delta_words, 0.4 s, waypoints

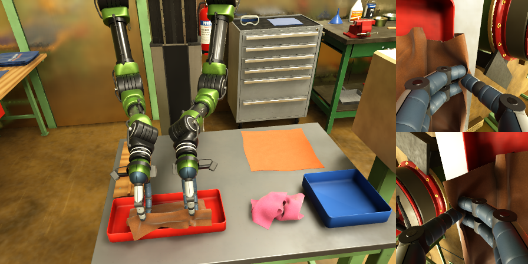R -175 622 554, 5 81 -58, 0 58 82, 0, tips 0 -7 144, 12 4 147, -12 5 147. L -42 620 568, 6 82 -56, 5 -57 -82, 0, tips 0 7 145, 12 -4 146, -12 -4 146. Base. Camera 1560, -2 54 84, 100 4 0

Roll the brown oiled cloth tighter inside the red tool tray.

R left 1 up 1 tipaway 0t500520489i500480489m500482490 L right 1 tipaway 0t500479488i500517491m500517491 B500500500
